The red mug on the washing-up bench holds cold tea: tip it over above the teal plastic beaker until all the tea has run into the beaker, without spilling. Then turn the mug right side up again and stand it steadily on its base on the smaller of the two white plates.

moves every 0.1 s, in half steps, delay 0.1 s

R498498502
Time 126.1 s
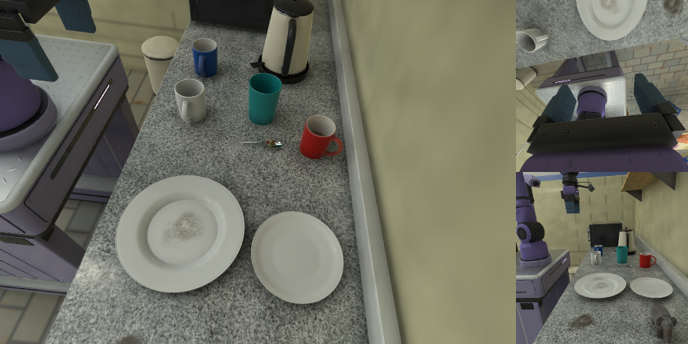C555 R443556330499600500492500400094e357462370

R503502504500498500500
R513508510498494502500
R530518520495488505500
R548528532491480509500
R563536542489474511500
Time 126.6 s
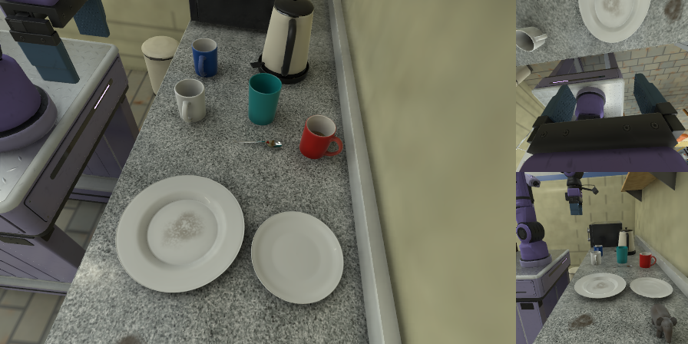C555 R448559333496600497498497400094e361462369

R571540545488470513500
R575540548488468513500
R574538550488470513500
R572538549490470513500
R574538550491470511500
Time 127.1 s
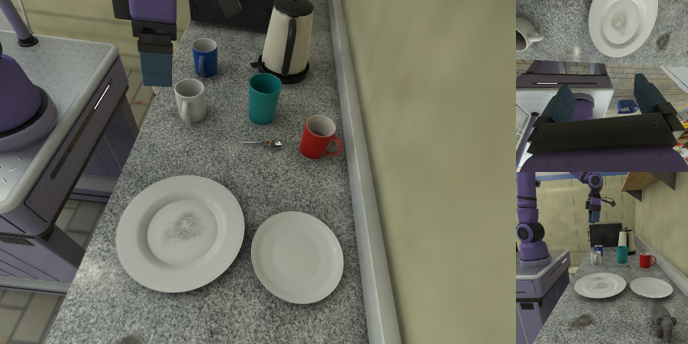C555 R468570345487598484527488405094e385463363

R576536552489468511500
R576534552488468513500
R576536552488468513500
R574536550488470513500
R574536550489470511500
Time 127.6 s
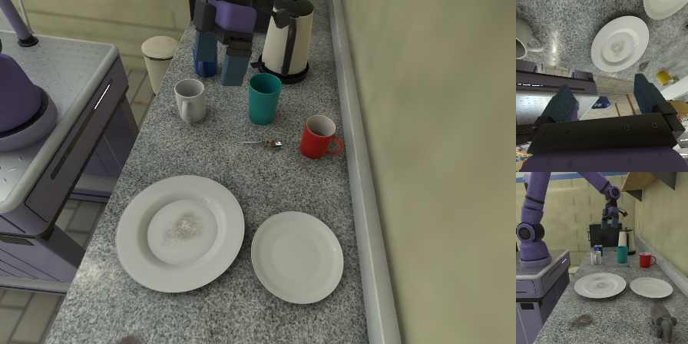C555 R487580357482594471553484417094e412471363

R574534550489470511500
R576534550488468513500
R578536550488468513500
R577536548489470511500
R577536548489470511500
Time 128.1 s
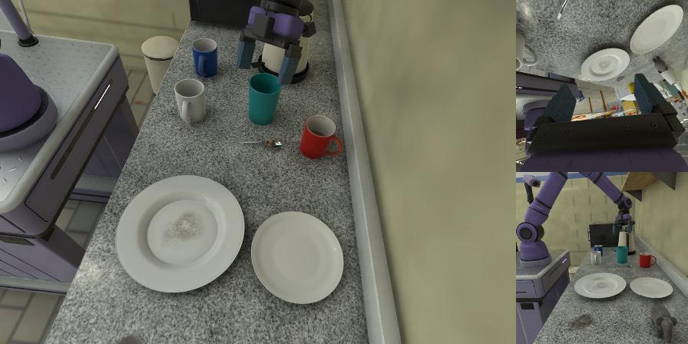C555 R511591373482587454579484440094e436484369

R577538548488470513500
R577540548488468513500
R577540548489468511500
R575542544489468511500
R574546539489470511500
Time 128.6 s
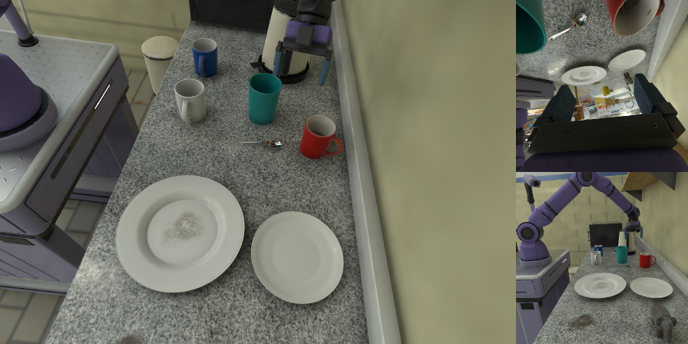C555 R532602386488579440594490467094e456503380

R574552537489470511500
R565554528489470511500
R553558515491474511500
R534548504493480507500
R517534494496486503500
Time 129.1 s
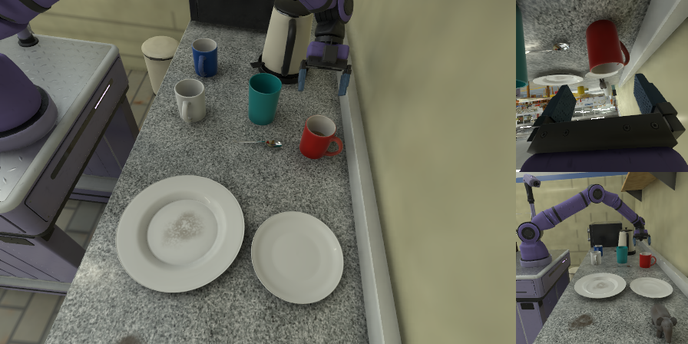C555 R550618393496572431600499493094e469526390

R503514492498492502500
R499504496
hold
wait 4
R496496498
hold
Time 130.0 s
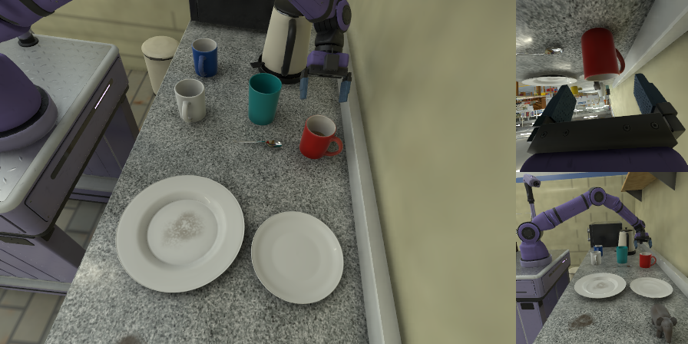C555 R551621393499571429600500498094e471530391

hold
R496498500
R495506491
R496516481
R496530469500500498500
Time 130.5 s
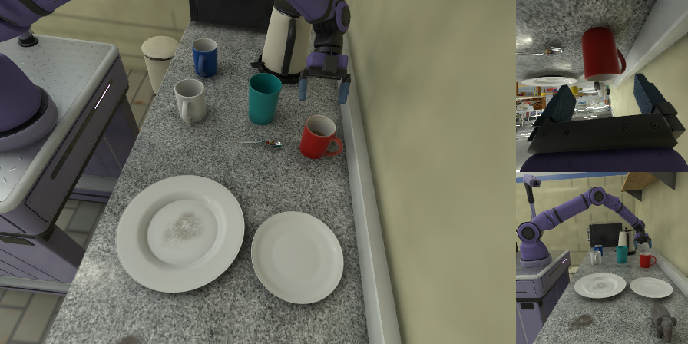C555 R551622391499571429600500498094e471530391

R495542461498498498500
R496548455
R497548457e515522476
R499540464
R498530471
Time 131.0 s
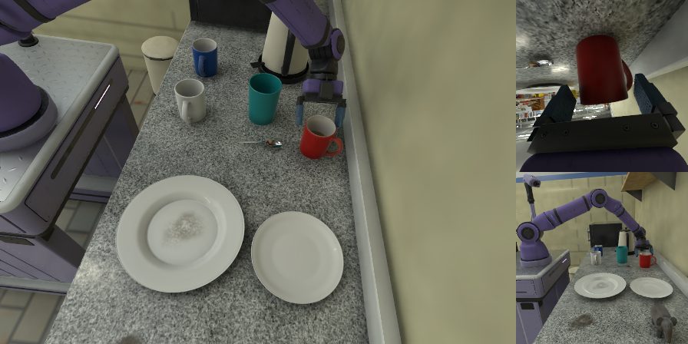C555 R550634380500570429600500499094e473534386

R498518484
R499508492
R499502496
hold
hold
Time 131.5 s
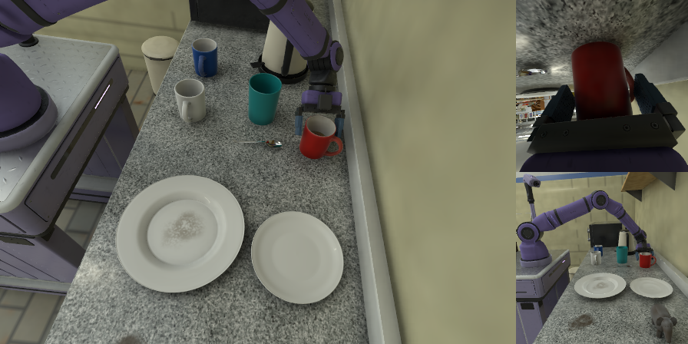C555 R550638377500570429600499499094e475536384

R498498502500500500460
R498498502500500500460
R498498500500500500460
R498498500500500500490
R498498500500500500490
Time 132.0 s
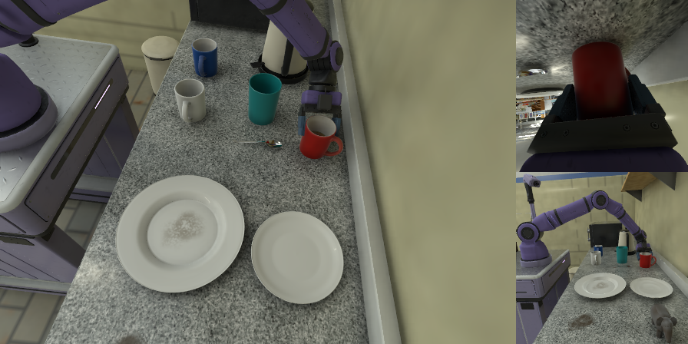C555 R550638377500570429600499499077e475536384

R498498500500500500490
hold
hold
hold
hold
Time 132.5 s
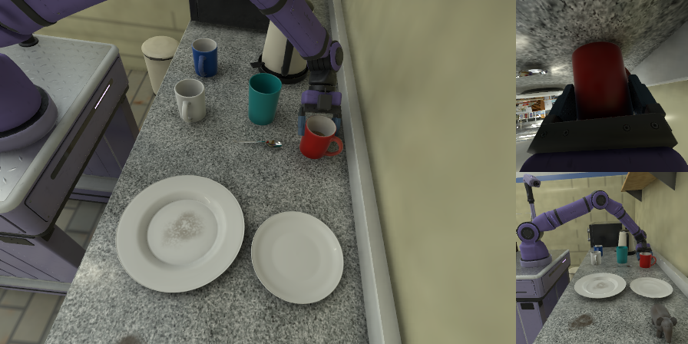C555 R550638377500570429600499499077e475536384

R498488500
R498476500
R498456502500502500500
R495438505500506500500
R490422513500516500500
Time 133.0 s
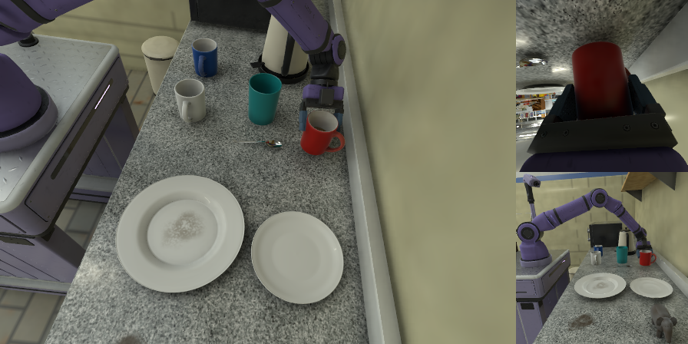C555 R550633377499571429600500498077e474533384

R483416520500528498500
R478426533501532492500
R474440543502530486500
R474454547503526478500
R477466541501524472500
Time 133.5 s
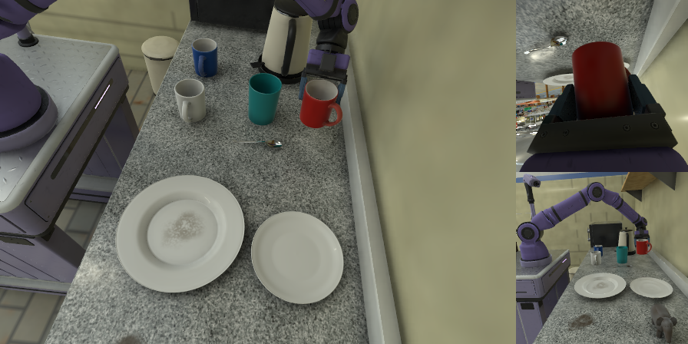C555 R545615386487573432596493474077e469525386

R479474540500520468500
R477478541500520468500
R477480541500520470500
R477486537498518469500
R478490532496518469500
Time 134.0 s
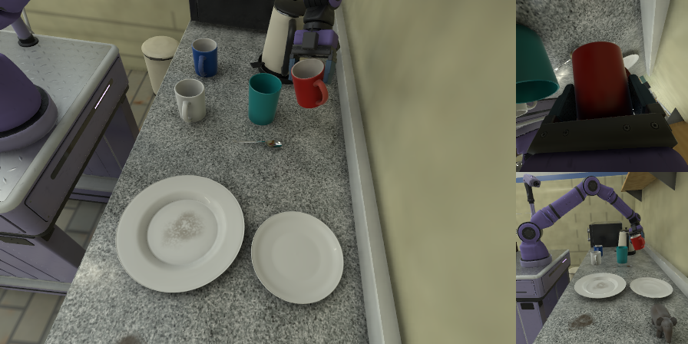C555 R540610396496575435583466456077e462515392

R481494526495516473500
R483498520497514477500e490494517
R486500516496512483500
R491504511497508490500
R493506507499504494500
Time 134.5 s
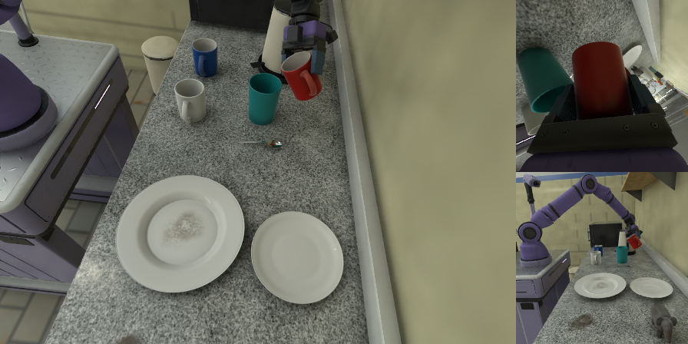C555 R535610402503573432567448447077e458512398

R496502501499502496500
hold
hold
hold
R496496500499500496500
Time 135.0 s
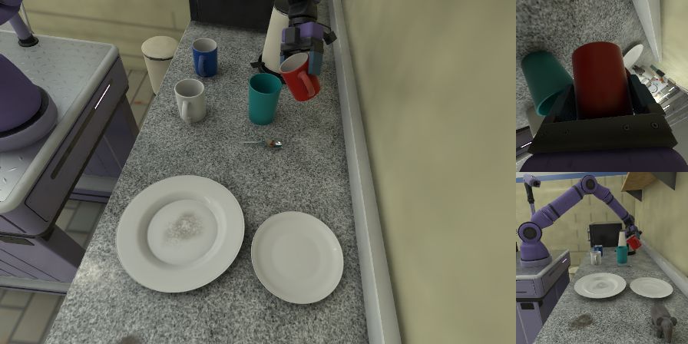C555 R535611403504573432565446447077e457512400

R494496501497500492500
R492494501496500483500
R490492501495500475500
R486492502494500471500
R485492504492502469500
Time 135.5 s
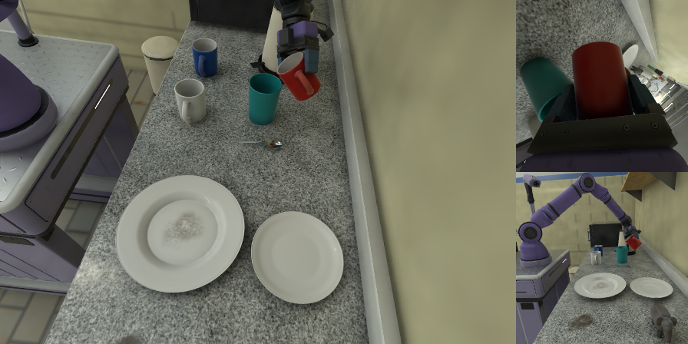C555 R533611403514569429557436448077e454510402

R486492502492502469500
R484494502492500469500
R486492502494500471500
R487490504494500471500
R490490503493500473500
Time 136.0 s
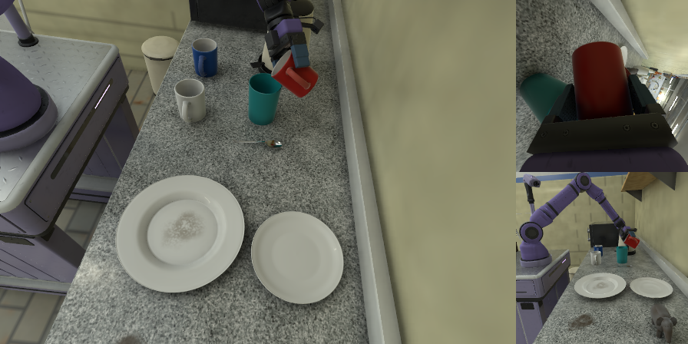C555 R530610404532558425535419453077e447506411

R488490502493500473500
R488490500493500473500
R490488503491500473500
R490490501491500473500
R490490501494500471500
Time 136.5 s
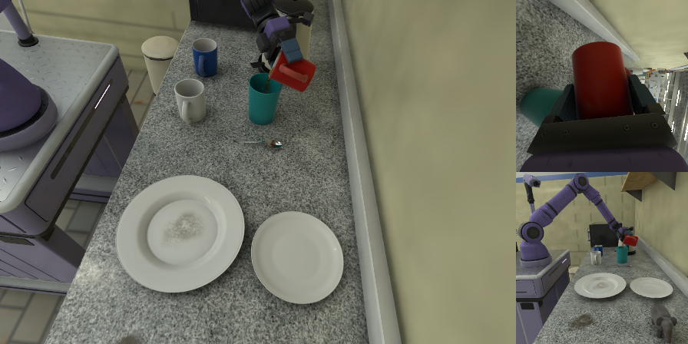C555 R528608404546543422513410458077e442506419

R490490503494500471500
R488492502493502473500
R488492500493502473500
R488492502492500471500
R486490502492500471500
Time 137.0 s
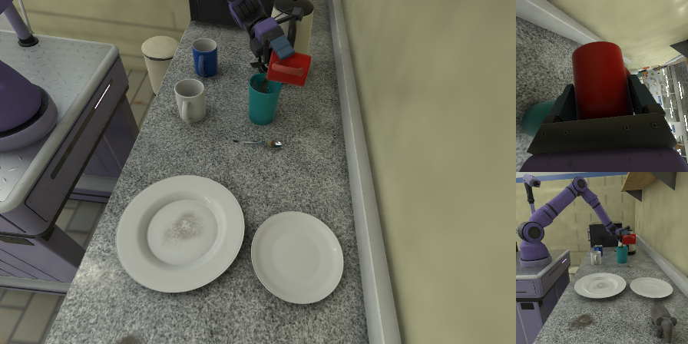C555 R526606405554525420489408463077e439509427

R486488502492500469500
R486486502492500469500e495518524
R486486502494500471500e495518522
R488488500495500479500
R492492501496500485500
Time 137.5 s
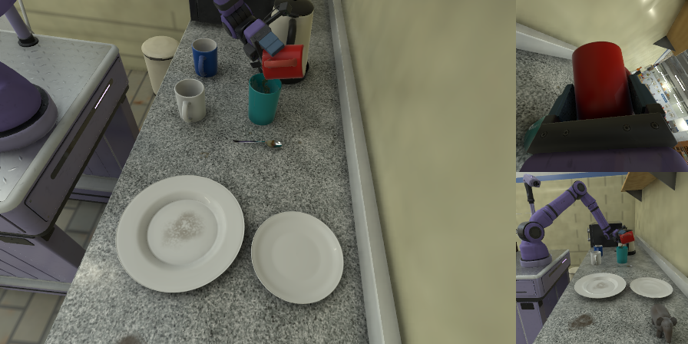C555 R522604406558504419464412469077e436514435

hold
hold
hold
hold
R498494498501500504500
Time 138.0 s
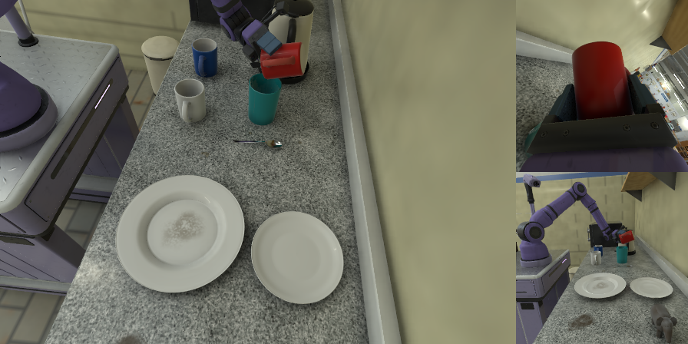C555 R522604406559501419460413470077e436515437

R500494498503500510500
R504492497504500519500
R505492495507498527500
R503492490508496533500
R500492486506494535500
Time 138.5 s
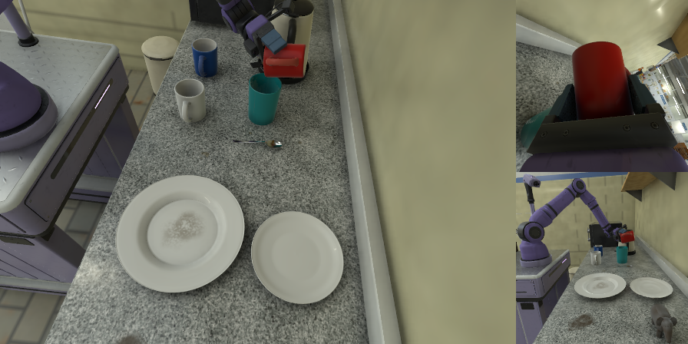C555 R523603405558515420476409466077e436510432

R498492484506494533500
R495494475506492533500
R494498469506492533500
R492496465506490533500
R491498457504490533500
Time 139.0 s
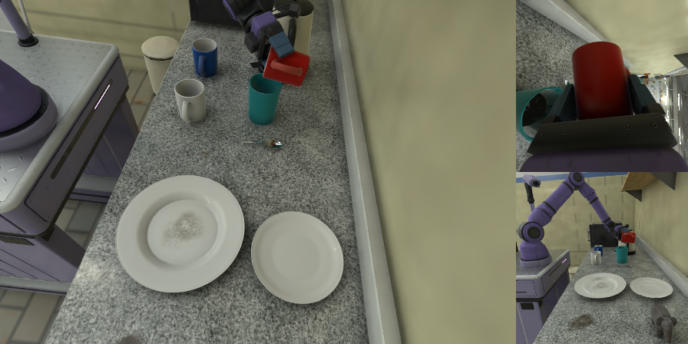C555 R523602399555538425509409461077e435500420

R490500448504490535500
R491504440504490535500
R492504435502490532500
R493506427502490534500
R492508418500490534500
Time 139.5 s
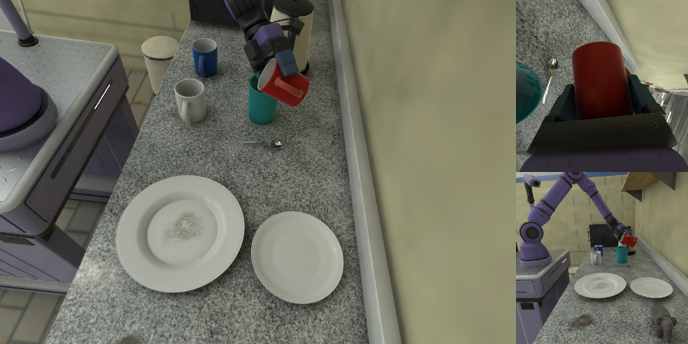C555 R521604383546557432542418461077e436492405

R493510412500490532500
R495510411500490532500
R498512403498490534500
R498516401498490534500
R500518399498490534500
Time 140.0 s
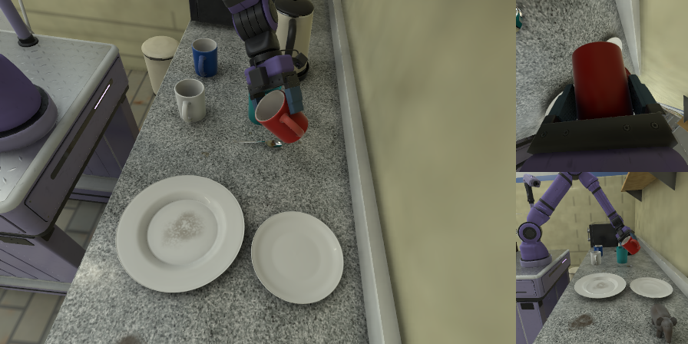C555 R520608358531570435570437466077e440490389

R503518398496490532500
R504520402496488532500
R506522400496488534500
R508522402494488532500
R510526406492488531500
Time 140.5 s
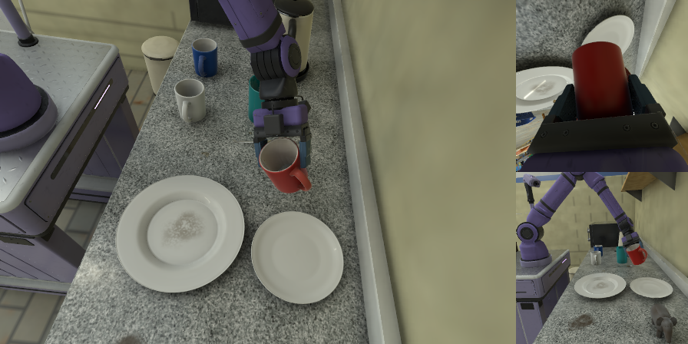C555 R522615331515575436589462476077e448494372

R511528411492488533500
R515530415492488533500
R516534423492488531500
R519540432492490529500
R523548444493494521500
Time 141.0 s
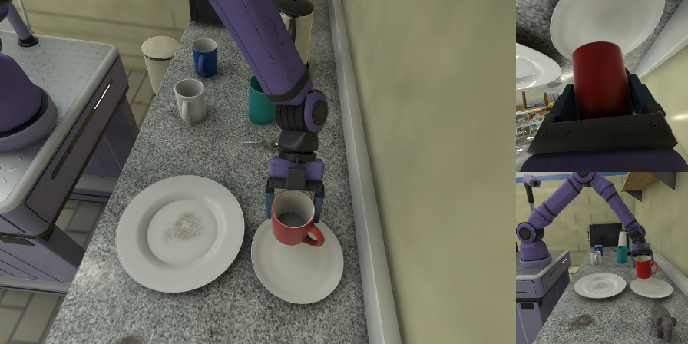C555 R526624307499573431599491488077e459507358

R527552461495496511500
R519544480
R509532495
R502516500500500500500
R500506502
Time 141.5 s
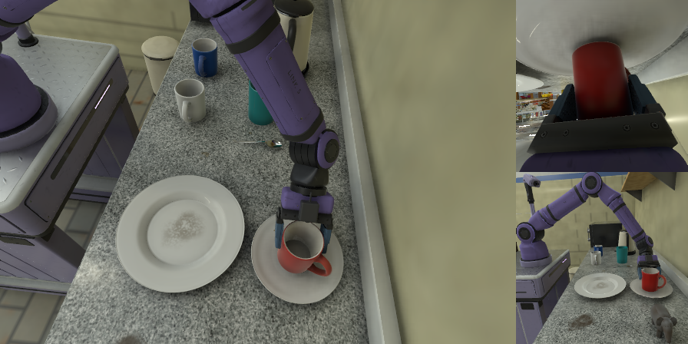C555 R531637299494571429600498491077e468521352

R500500502
hold
hold
R498502502500500500517
hold
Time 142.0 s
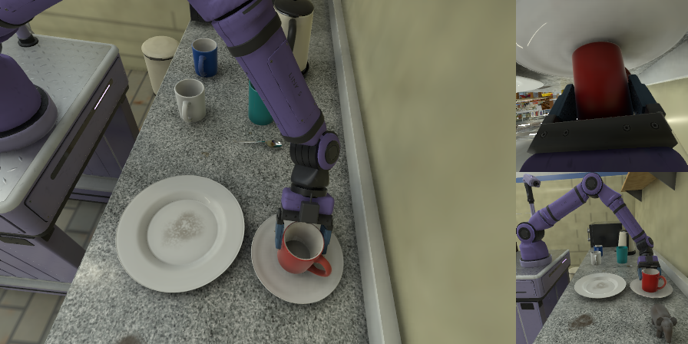C555 R531637299494570429600499491077e468522352

hold
hold
R499492506
R500484512
R501468524
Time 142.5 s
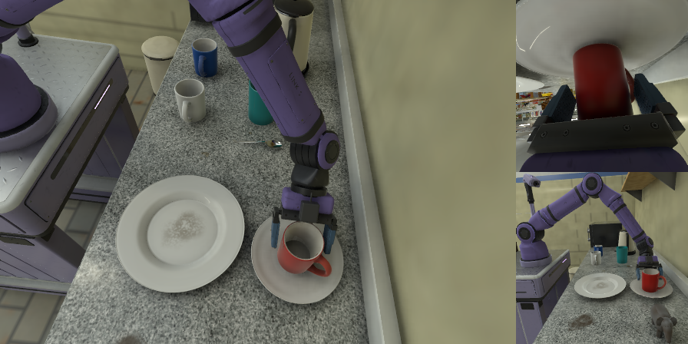C555 R531637300494570429600499491094e469522353

R501448540
R501432555
R502420563e469450520
R502418565
R504418567
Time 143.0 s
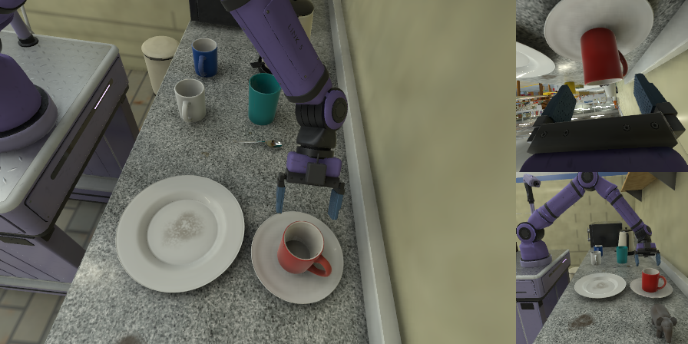C555 R532620313494570429600499491094e463512357

R503432555
R501454536
R500472520
hold
hold
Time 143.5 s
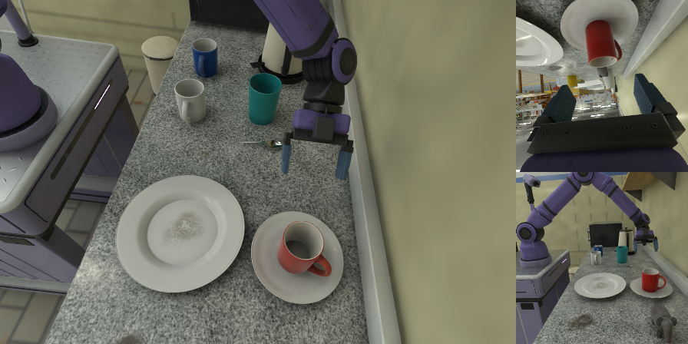C555 R533607324494570429600499491094e457504363

hold
hold
hold
R498498502
hold
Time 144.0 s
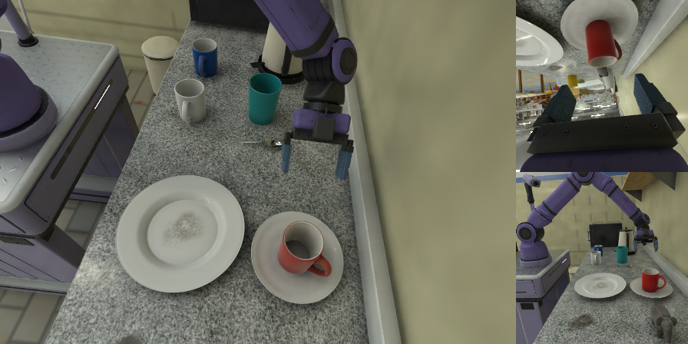C555 R533607324494570429600499491094e457504363

hold
hold
hold
hold
hold
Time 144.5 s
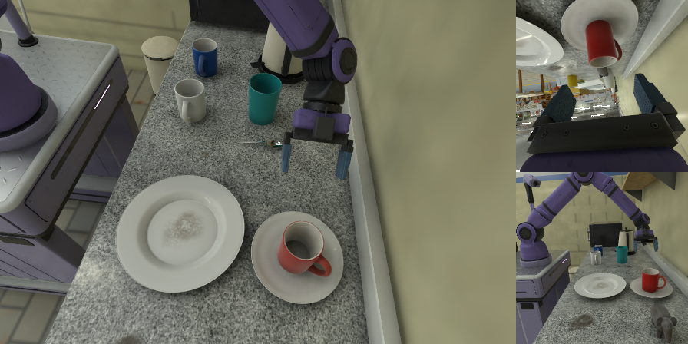C555 R533607324494570429600499491094e457504363

hold
hold
hold
hold
hold
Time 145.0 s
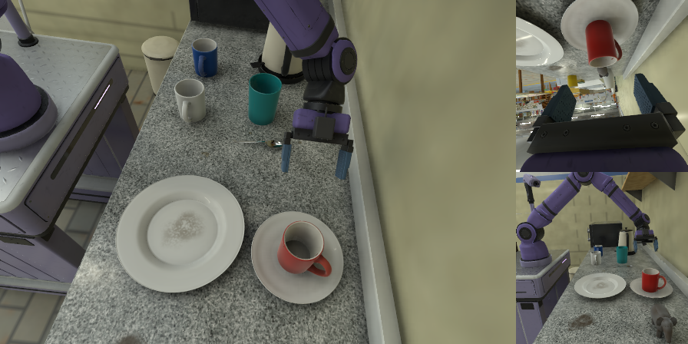C555 R533607324494570429600499491094e457504363

done
